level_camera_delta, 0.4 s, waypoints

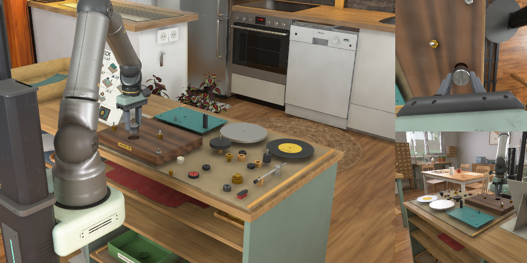R -231 684 1707, 0 100 0, -66 0 -76, 41. Base. Camera 784, 0 38 92, 100 -1 0

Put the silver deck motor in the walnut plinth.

R500525500500500500491 B500500500
